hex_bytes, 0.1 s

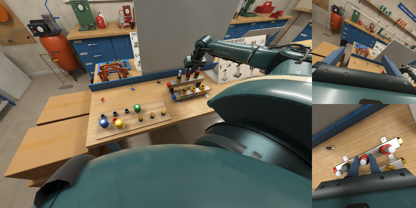R 218 386 605, -3 93 35, 100 1 7, 28. L -375 9 119, -16 23 96, 94 -25 22, 110. Base. Head -35 50. Camera 518, 0 76 65, 100 0 0

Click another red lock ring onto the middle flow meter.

8038007F4800800800FFF800800800800800800000800800800800800
